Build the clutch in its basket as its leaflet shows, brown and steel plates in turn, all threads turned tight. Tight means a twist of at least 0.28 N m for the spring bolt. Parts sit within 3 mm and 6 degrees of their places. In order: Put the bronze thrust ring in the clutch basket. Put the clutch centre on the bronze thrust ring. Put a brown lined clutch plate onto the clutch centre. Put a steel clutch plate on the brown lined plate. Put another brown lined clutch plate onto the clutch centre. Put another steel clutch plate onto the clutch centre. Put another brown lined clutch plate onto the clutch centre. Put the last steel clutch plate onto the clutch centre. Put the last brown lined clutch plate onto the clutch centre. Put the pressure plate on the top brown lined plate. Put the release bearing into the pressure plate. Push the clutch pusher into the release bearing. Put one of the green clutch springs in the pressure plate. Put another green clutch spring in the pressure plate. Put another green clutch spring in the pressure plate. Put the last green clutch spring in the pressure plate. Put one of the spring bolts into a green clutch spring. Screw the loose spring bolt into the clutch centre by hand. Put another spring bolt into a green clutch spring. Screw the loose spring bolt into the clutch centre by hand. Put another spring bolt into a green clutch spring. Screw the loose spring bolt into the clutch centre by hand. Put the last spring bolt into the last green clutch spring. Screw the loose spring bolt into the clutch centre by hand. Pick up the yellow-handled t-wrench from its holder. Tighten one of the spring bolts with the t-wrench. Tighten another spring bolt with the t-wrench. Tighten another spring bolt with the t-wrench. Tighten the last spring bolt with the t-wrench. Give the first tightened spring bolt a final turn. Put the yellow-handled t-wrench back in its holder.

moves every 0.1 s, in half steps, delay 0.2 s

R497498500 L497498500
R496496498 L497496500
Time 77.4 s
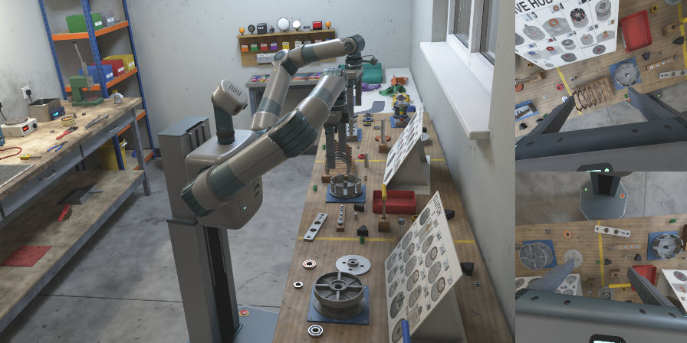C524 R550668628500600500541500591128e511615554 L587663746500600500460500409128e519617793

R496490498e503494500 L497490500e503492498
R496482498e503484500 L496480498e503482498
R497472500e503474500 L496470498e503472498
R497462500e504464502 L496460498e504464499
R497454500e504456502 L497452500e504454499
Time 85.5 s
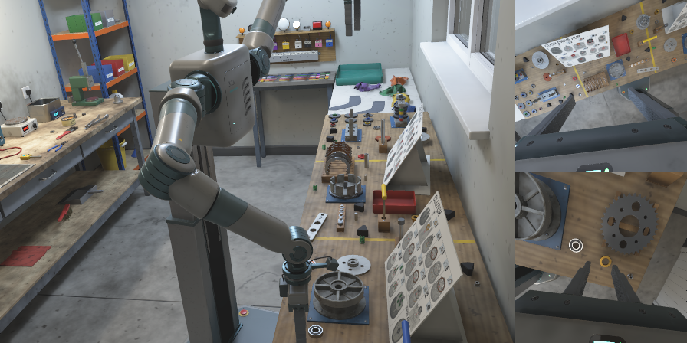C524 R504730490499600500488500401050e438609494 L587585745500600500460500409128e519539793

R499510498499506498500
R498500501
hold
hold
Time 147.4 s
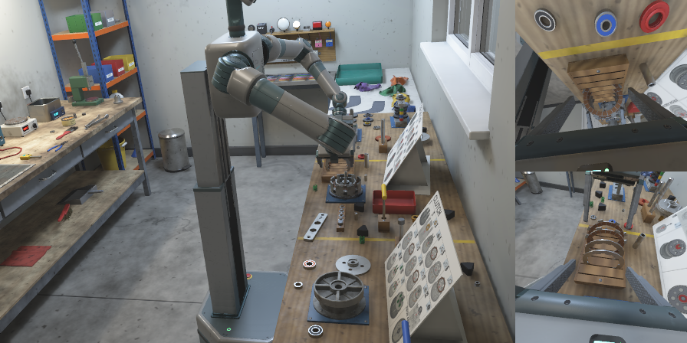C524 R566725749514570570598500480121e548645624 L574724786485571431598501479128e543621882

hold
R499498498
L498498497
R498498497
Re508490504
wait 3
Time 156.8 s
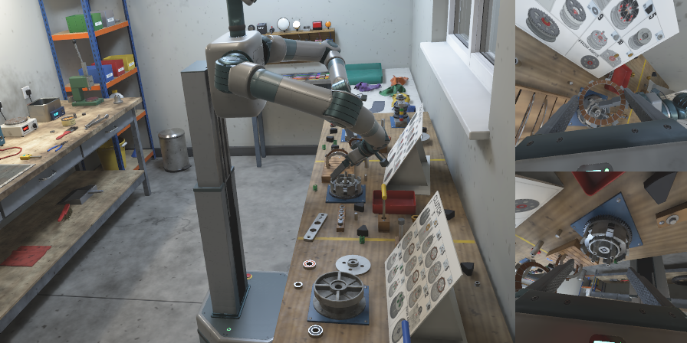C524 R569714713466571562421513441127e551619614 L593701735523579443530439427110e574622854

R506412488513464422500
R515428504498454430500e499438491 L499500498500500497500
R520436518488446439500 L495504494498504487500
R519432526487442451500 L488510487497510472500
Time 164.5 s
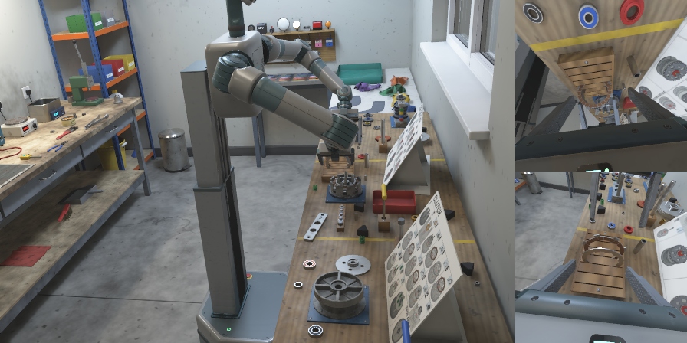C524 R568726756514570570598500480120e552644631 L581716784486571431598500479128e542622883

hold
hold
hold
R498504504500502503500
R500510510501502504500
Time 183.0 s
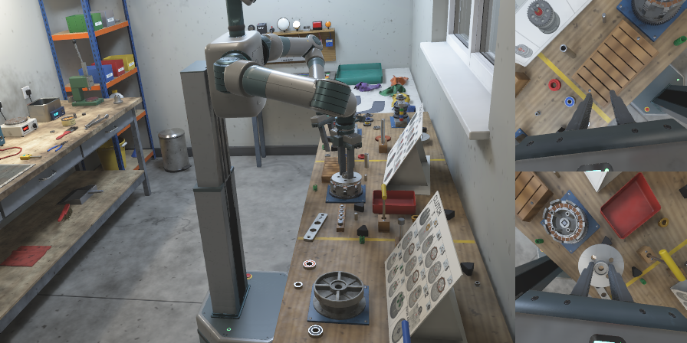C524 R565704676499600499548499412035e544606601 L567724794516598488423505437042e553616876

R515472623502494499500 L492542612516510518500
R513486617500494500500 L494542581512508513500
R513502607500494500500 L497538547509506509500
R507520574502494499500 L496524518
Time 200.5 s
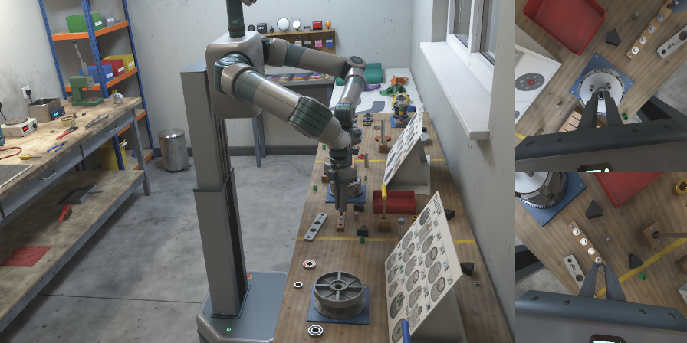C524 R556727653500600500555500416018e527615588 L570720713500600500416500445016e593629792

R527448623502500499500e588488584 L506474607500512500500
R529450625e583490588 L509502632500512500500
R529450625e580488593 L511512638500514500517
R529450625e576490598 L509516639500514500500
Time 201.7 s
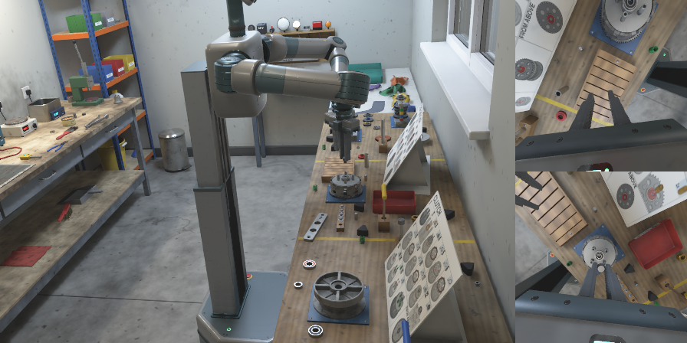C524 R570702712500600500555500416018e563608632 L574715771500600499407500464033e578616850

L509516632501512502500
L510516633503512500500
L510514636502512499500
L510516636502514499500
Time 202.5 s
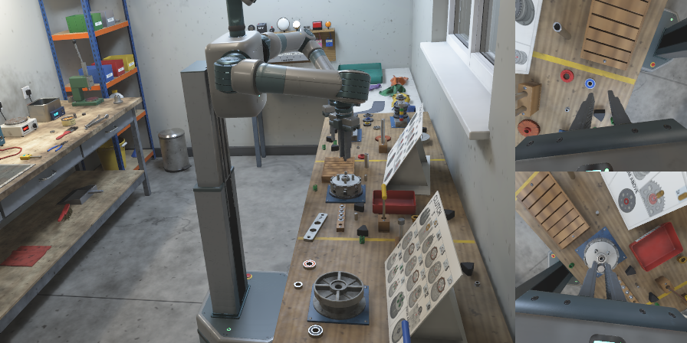C524 R570702713500600500555500416018e564608633 L578721819500600499402499480033e545608883

L509516632502512499500
L509522629502514499500
L509528619502514499500
L506532587502510499500
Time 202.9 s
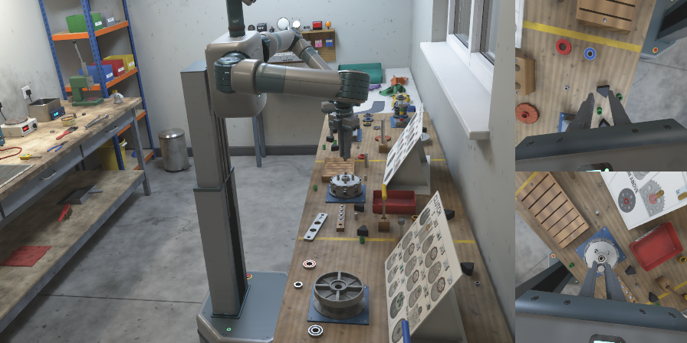C524 R570702713500600500555500416018e564608633 L580724842499600499401499487033e531606890

L502532550502506499500
L500522520502504499500
hold
hold
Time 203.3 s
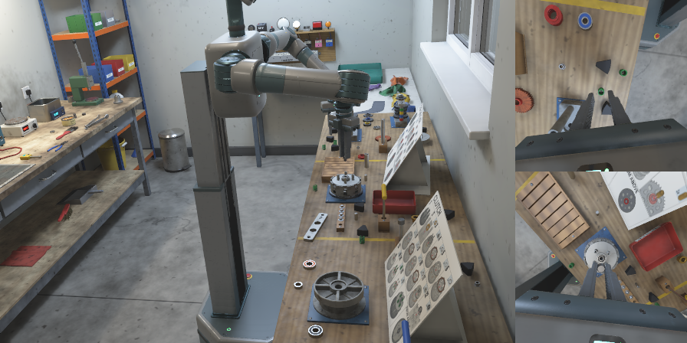C524 R570702713500600500555500416018e564608633 L581730859500600499400499494033e526606892

hold
hold
hold
R497498500 L498498497
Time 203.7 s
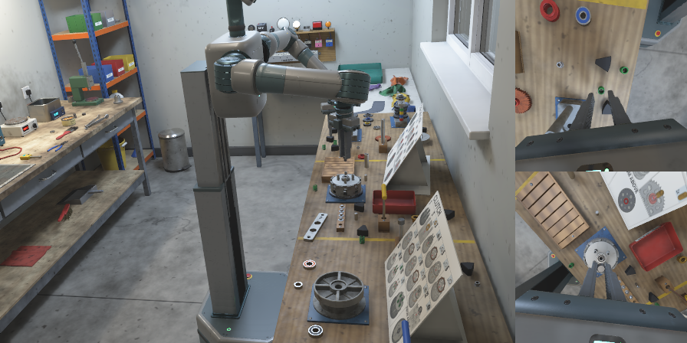C524 R570702713500600500555500416018e564608632 L581731860500600500400500495033e526606892

R494498499 L498496494
hold
hold
hold
L496508495
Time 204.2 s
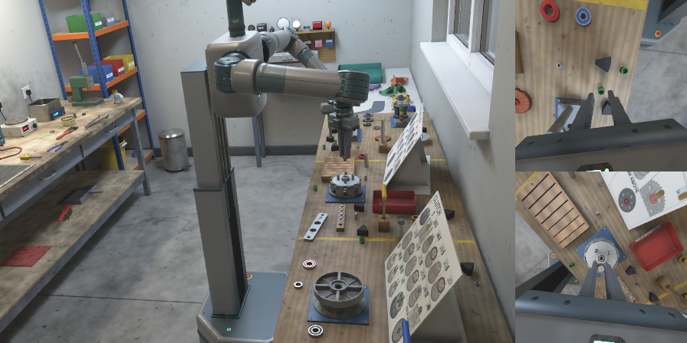C524 R570702713500600500555500416018e564608633 L581731860500600500400500495033e527606892

L496520495
L497532492
L496536495
L496536495
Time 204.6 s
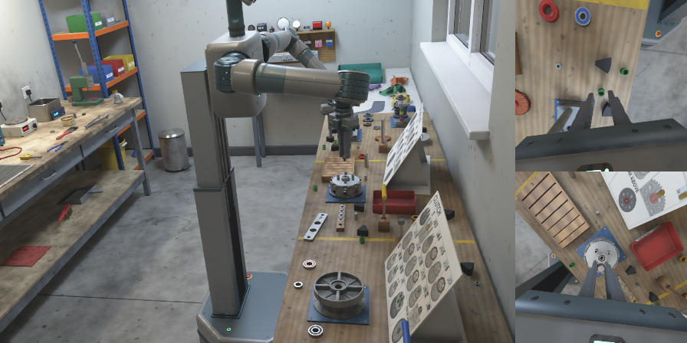C524 R570702713500600500555500416018e564608633 L581733859500600500400500495033e528607892

L496530498
L496518498
hold
hold
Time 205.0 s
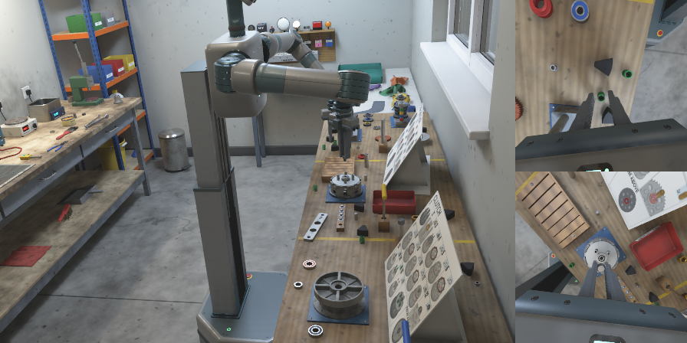C524 R570702713500600500555500416018e564608633 L581740859500600500400500495033e532609890

L499496498500500500475
hold
hold
hold
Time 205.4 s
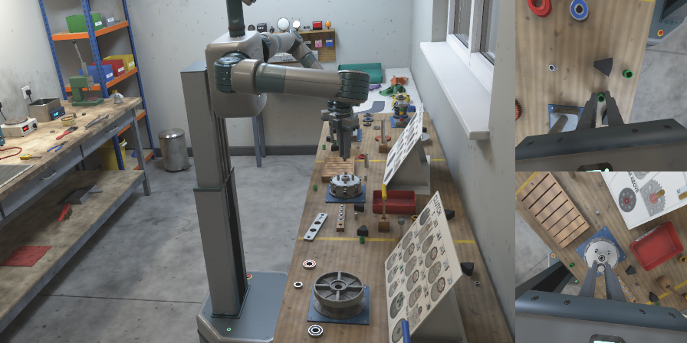C524 R570702713500600500555500416018e564608633 L581740859500600500400500495017e532610889

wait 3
L497490500
L497480500
L497466500
L496456498
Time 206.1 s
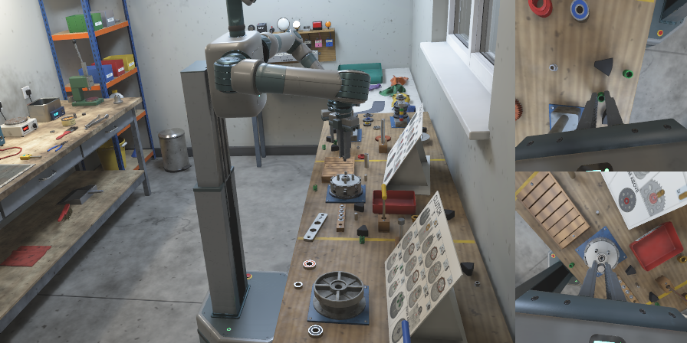C524 R570702713500600500555500416018e564608633 L581740859500600500400500495017e532610889

L498456497
L498466497
L499480498
L497490500
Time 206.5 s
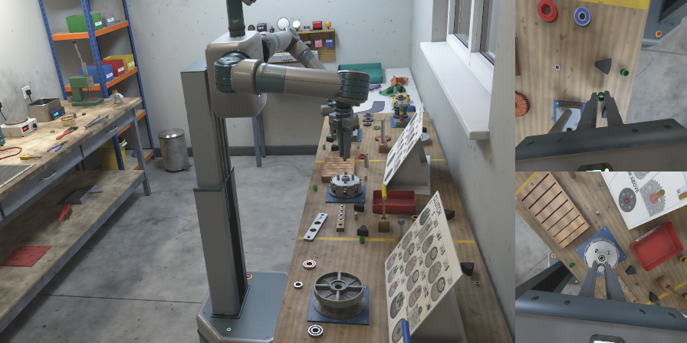C524 R570702713500600500555500416018e564608633 L581733859500600500400500495017e528607891

hold
hold
hold
R498510497
R498522497
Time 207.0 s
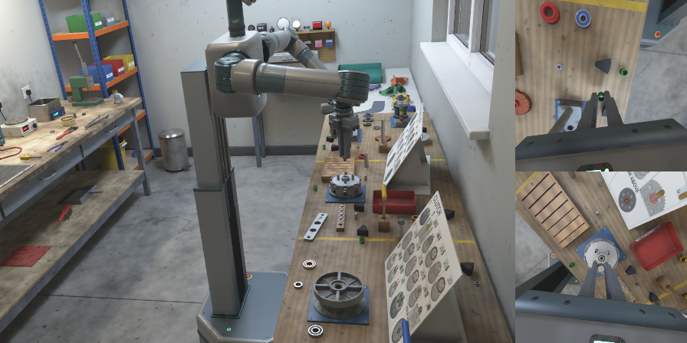C524 R570702713500600500555500416018e564608633 L581732859500600500400500495017e527607892

R498546497
R497558500
R494558499
R497542500500500500500
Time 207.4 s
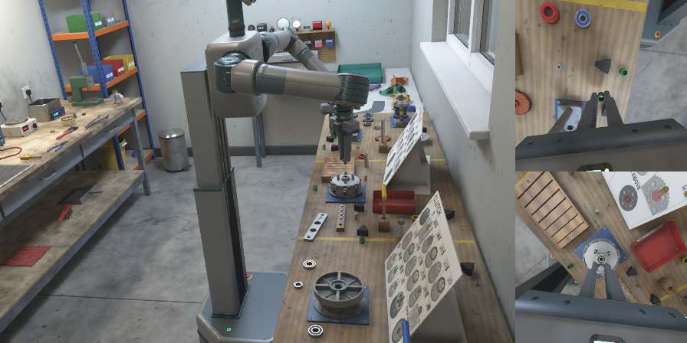C524 R570707713500600500555500416018e563611633 L581732859500600500400500495017e527607892

R496524498e501512509
hold
hold
hold
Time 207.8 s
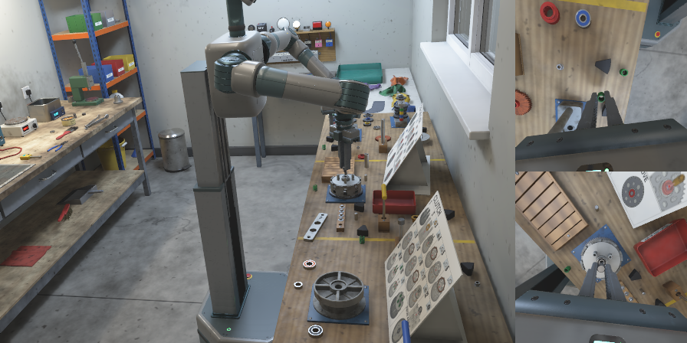C524 R570714713500600500555500416018e563617634 L581732859500600500400500495017e527607892

hold
R499498498
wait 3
R499508498
R502518499
R502526499
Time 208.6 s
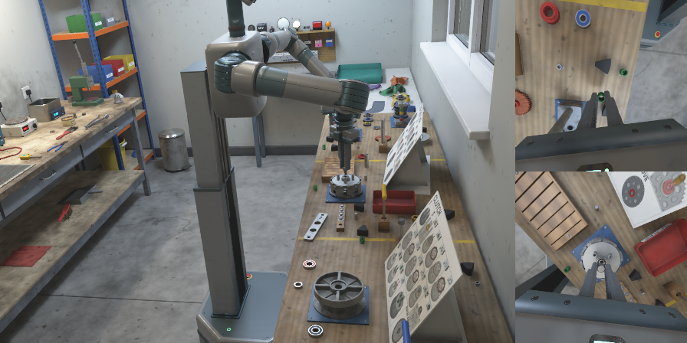C524 R570715713500600500555500416018e563617634 L581732859500600500400500495017e527607892

R499526498
R498528497
R498526497
R499520498
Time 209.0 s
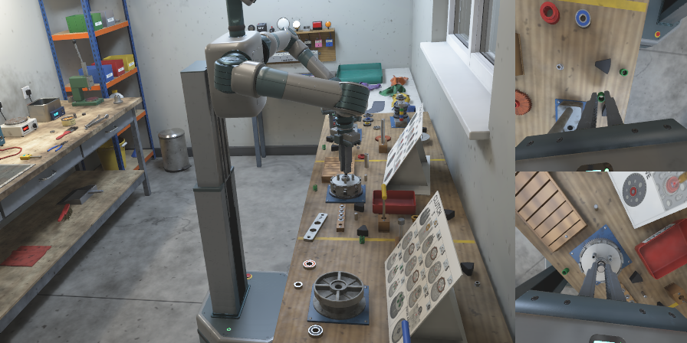C524 R571718713500600500555500416018e563619635 L581732859500600500400500495017e527607892

hold
hold
hold
R499498498499500498513 L498484494
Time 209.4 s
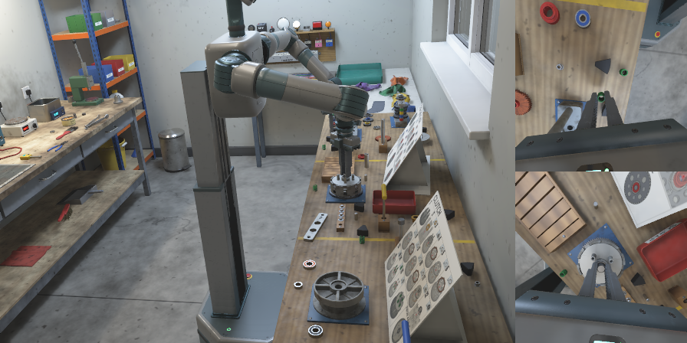C524 R570722713500600500555500416018e562622635 L581732859500600500400500495017e527607892

L498468487
L495448459500502500500
R497496500 L491440430500506500500
R493486500502500499500 L489444399
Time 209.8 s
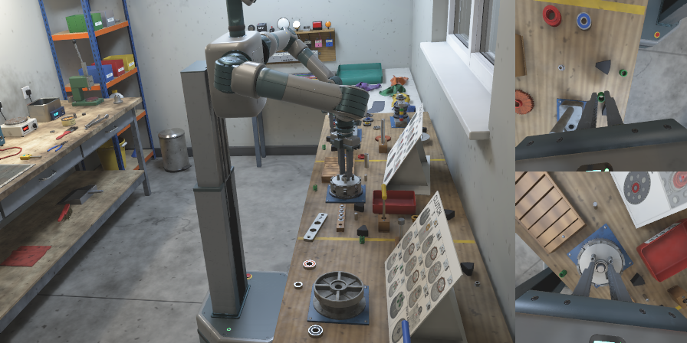C524 R571722713500600500555500416031e562622635 L581729857500600500400500495017e526606892

R485474503504500495500 L491454381500506500500e547498483
R461466514507500490500 L488464371500506500500
R432464529509500486500 L488468368500508500500
R407468545509500486500e504514519 L487470369500508500500
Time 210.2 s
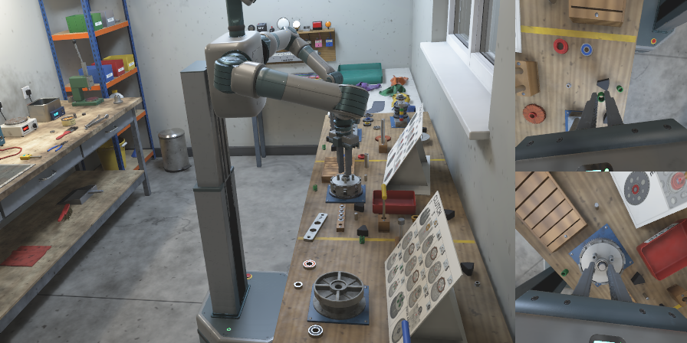C524 R569720714502600501555500416031e562621635 L580720840500600500400500498017e528606891

R393476557508500487500e509530540 L487470369
R393498560507500490500e508548556 L487470369498506501500
R398524557507500490500e501572559 L488470368498506501500
R423558543507500490500e488586548 L488470368498508501500
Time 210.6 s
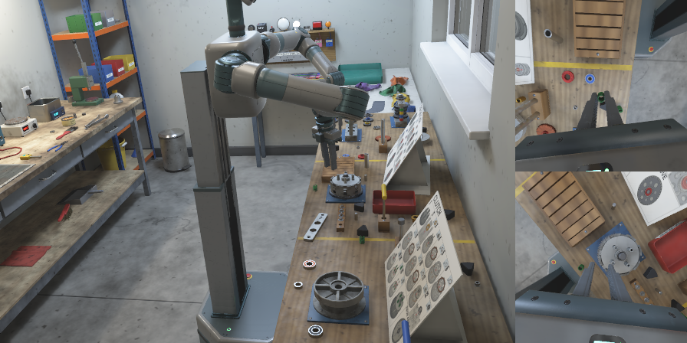C524 R552715723511599507555499416031e563625639 L578714815500600500400500502017e545608883

R447580529507500490500e476590532 L487470366500506500500
R473576514 L488470368500506500500
R486558505504500495500 L487470366500506500500e599508399
R496530501 L487470369500506500500e594504395
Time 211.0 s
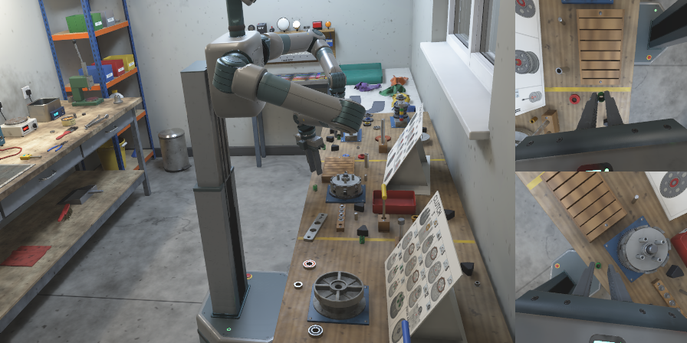C524 R542725729516598510555500416031e561637646 L577710795500600500400500506017e559609873

R497514500 L487470369499506498500e590500386
L487470369499506498500
L487470369500506500500
L487470369500506500500
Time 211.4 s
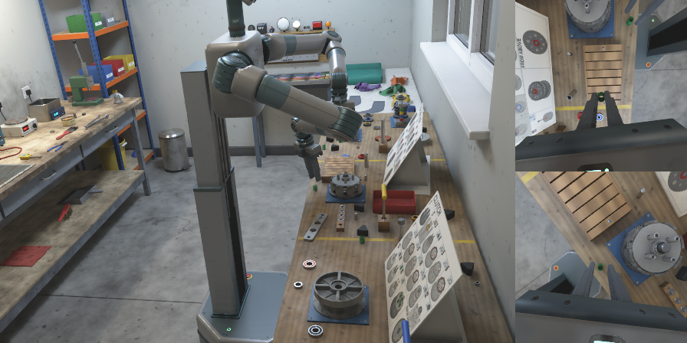C524 R541731729518598511555500416031e559643646 L575705772500600500400500509017e576610855

L488470368498506501500
L488472368498508501500
L488476368e542494364
L487490369499508498500e534502362
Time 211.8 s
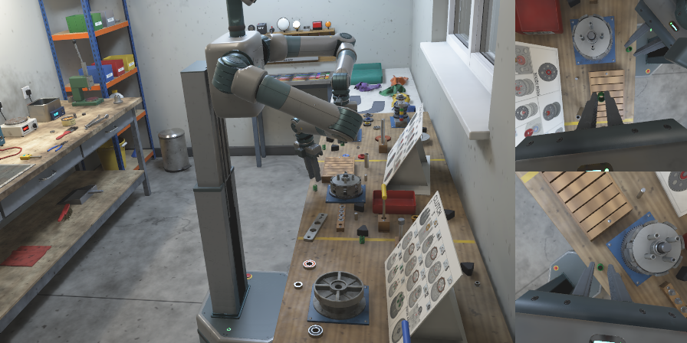C524 R541731729518598511555500416031e559643646 L574700749500600500401500513017e588611832

L487510376499508498500
L489544397499508498500
R497498500 L492570424499506498500
L494576457
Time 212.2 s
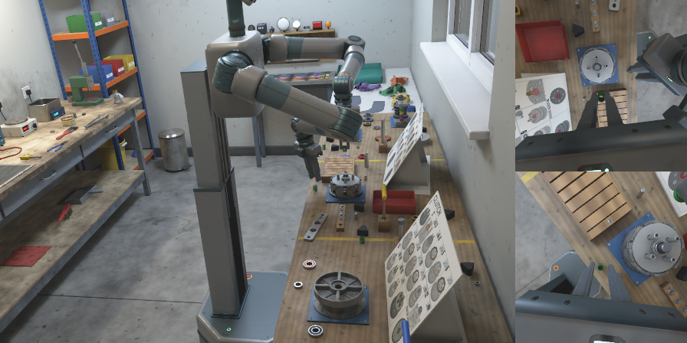C524 R541731729518598511555500416031e559643646 L572700727500600500402500518017e595611808

L496560484
L498534497
hold
hold
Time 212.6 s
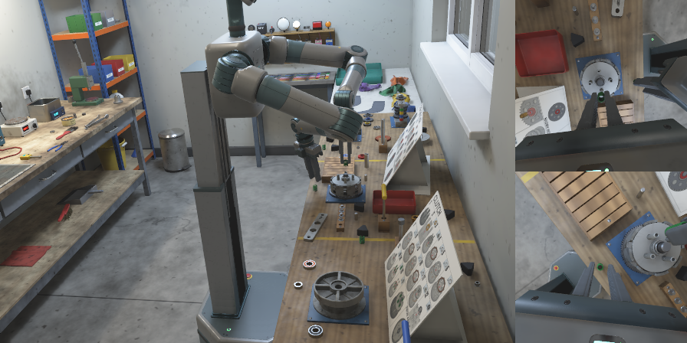C524 R541731729518598511555500416031e559643646 L572711719500600500402500520017e595620797

hold
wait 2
L498498501
L500498503
hold
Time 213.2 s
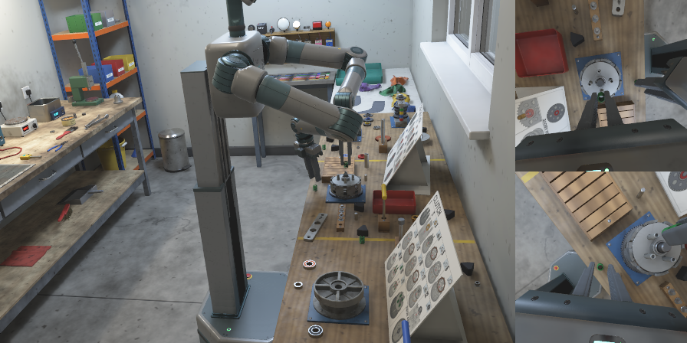C524 R541731729518598511555500416031e559643646 L572713719501600500402501520017e595621797

hold
hold
R497508500 L497510502
R497518500 L495520504501502502500
R497530500 L494526505
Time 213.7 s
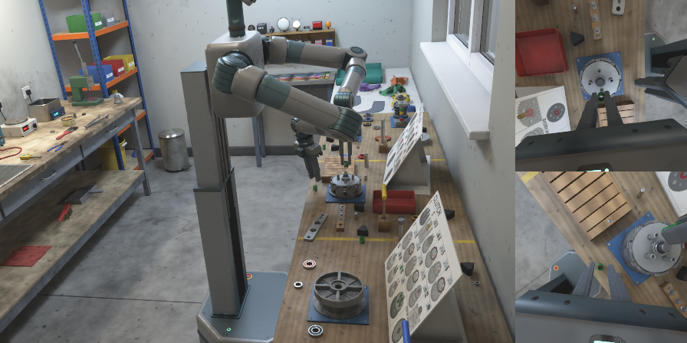C524 R541731729518598511555500416031e559643646 L572713720501600500402501520017e595621798

R498538501 L495526504
R497538500 L497528502
R497530500e494512502 L498532501
R497518500e497504500 L498532501
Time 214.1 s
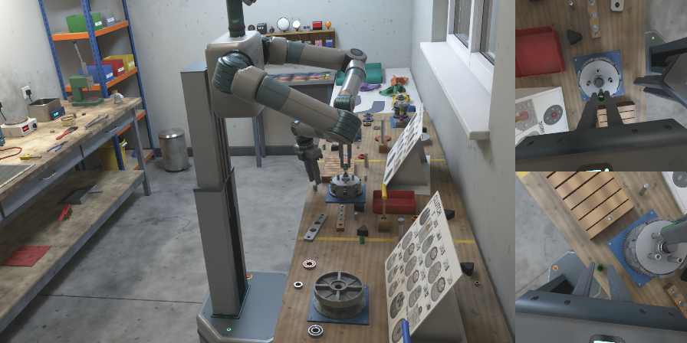C524 R541735729518598511555500416031e557646646 L571716720500600500402500521017e594624798

L497530500
L498520501
hold
hold
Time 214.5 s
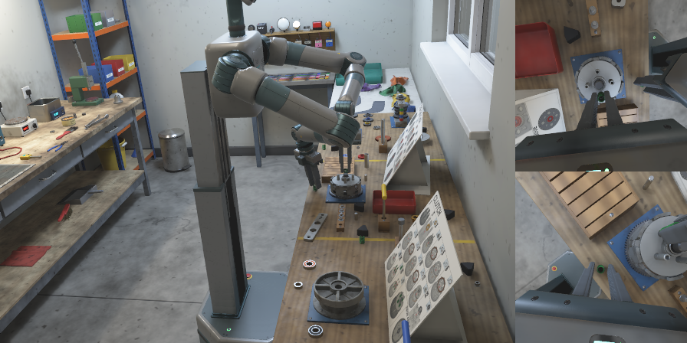C524 R541740729518598511555500416031e556648647 L571722720500600500402500521017e593628798

R498498501500500500477
hold
hold
hold
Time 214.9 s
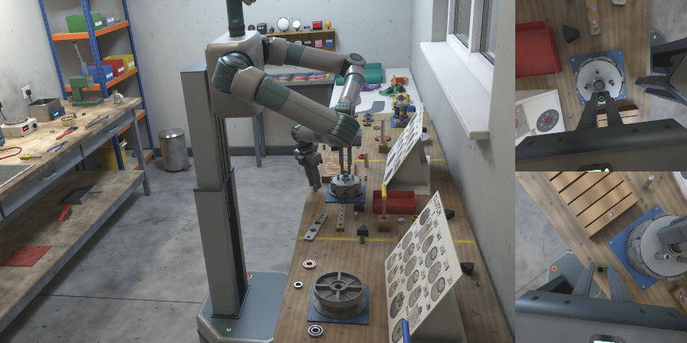C524 R541740729518598511555500416018e556648647 L571723720500600500402500521017e593628797

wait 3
R497490500
R497480500
R500466500
R498458501
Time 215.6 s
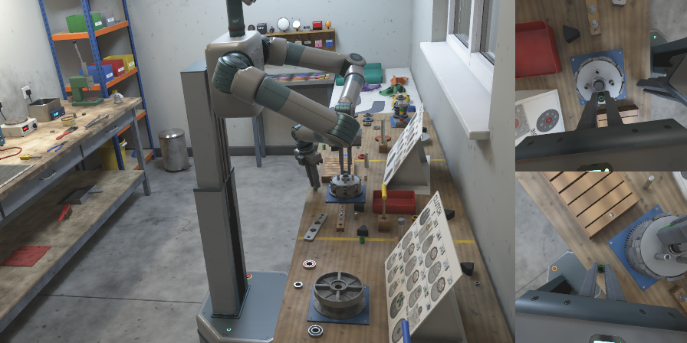C524 R541739729518598511555500416017e556648647 L571723720500600500402500521017e593628797

R498460501
R498466501
hold
R497490500
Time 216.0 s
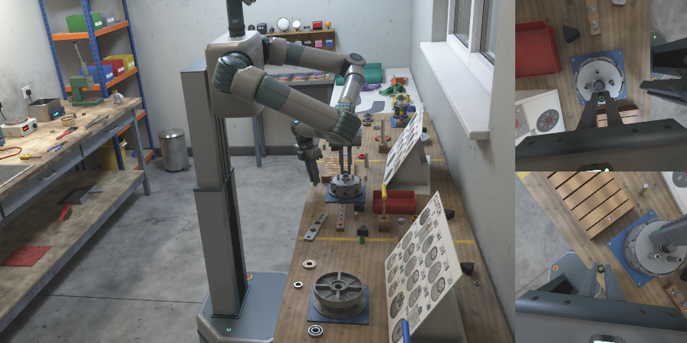C524 R541733729518598511555500416017e558645646 L571723720500600500402500521017e593628797

hold
hold
hold
hold
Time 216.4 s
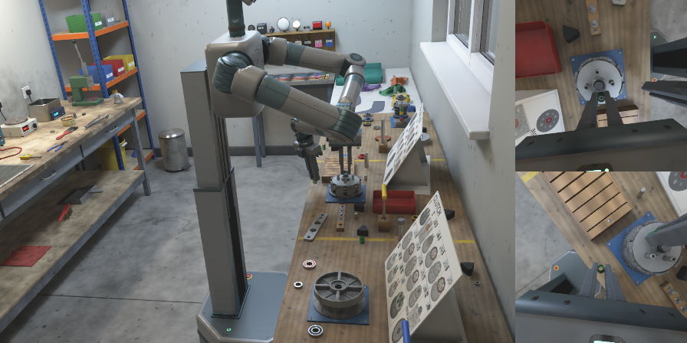C524 R541731729518598511555500416017e558644646 L571723720500600500402500521017e593628797

hold
R500500503
hold
hold
R498498501
Re504492499
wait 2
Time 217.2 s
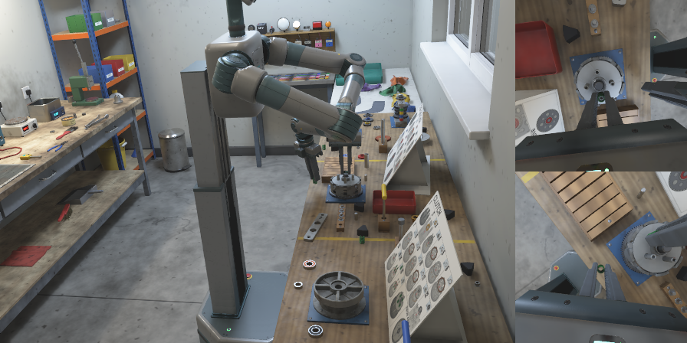C524 R541731730518598511555500416017e558644646 L571723720500600500402500521017e593628797

L498500501500500500513
L498498501
hold
hold
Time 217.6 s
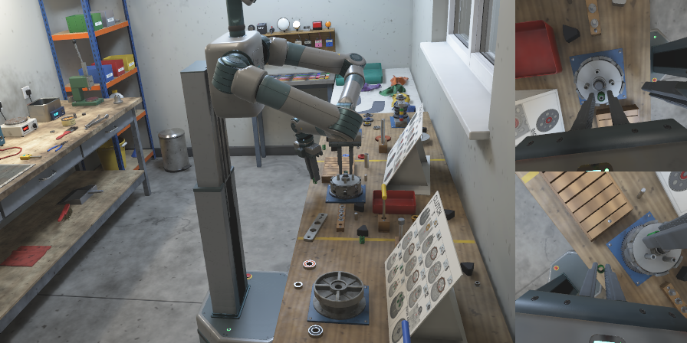C524 R541731730518598511555500416017e559643647 L572723720500600500402500521030e593628797

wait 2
L497490500
L497476500
L497448500500498500500e510464503
L497414500500494500500e514442502
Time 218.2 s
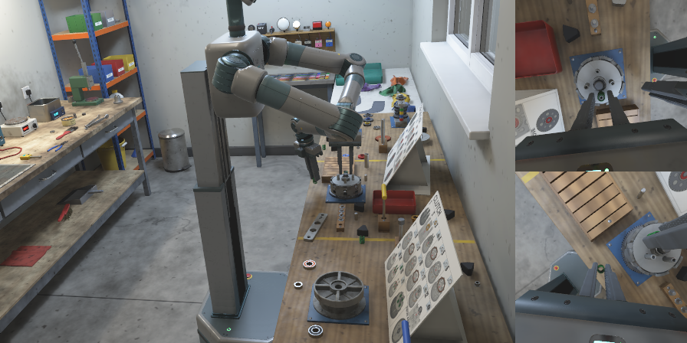C524 R541731730518598511555500416017e559643647 L571723720500600500402500521030e593628798

L498390511500492500500
L496382532500490500500
L494398564500488500500
L493424596500486500500
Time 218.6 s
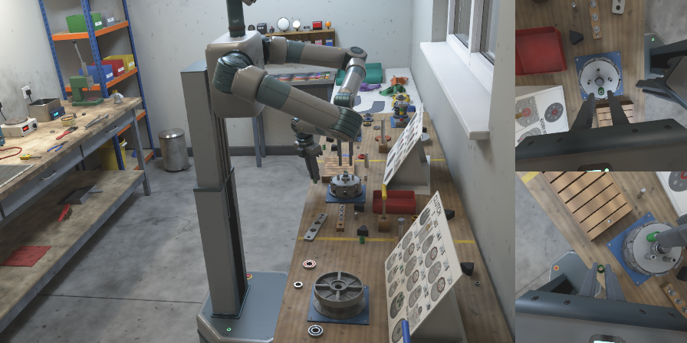C524 R541731730518598511555500416017e559643647 L572708721500600500402500518030e595617801

R498490501500498500500 L492454619501486502503
R498476501498494501500 L493476633501486502500
R503448498498484501500 L492490636501488502500e459482641
R509418491498470501500 L491496637502488499500e448486643
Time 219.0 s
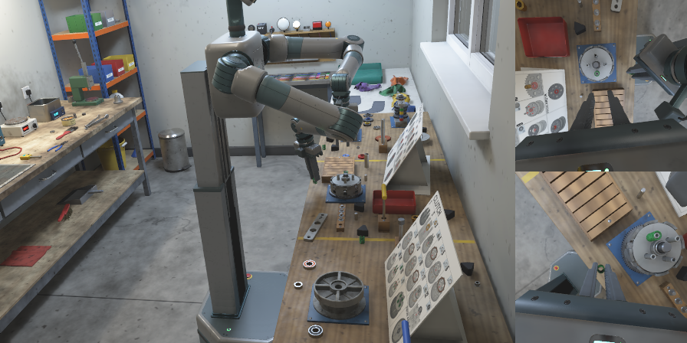C524 R541731729517598511555500416017e559643646 L571696735500600499401500511033e594610814

R525400477498456501500 L490498636502488499500e439482641
R546400457500446503500 L490498636503488500500
R569422438500440503500 L488498634501488502500
R585450426500438503500e488364408 L490498633501488502500
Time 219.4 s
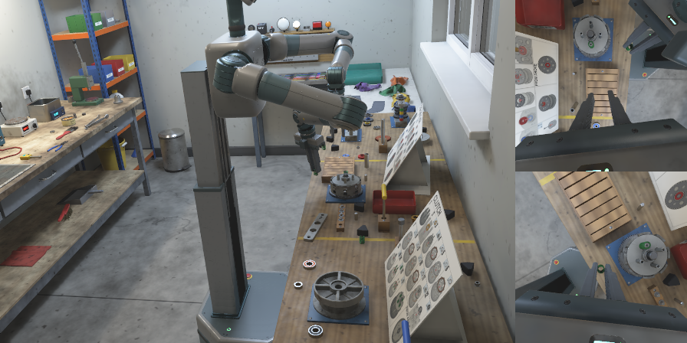C524 R543719728515598513567499426017e563631645 L570695759500600499400500503033e585608840

R595478419501440502500e479382419 L490498633502488499500
R597496420502444499500 L491498635502488499500
R582508433503452498500 L491500637502488499500
R556518452502464499500 L491498637501488502500
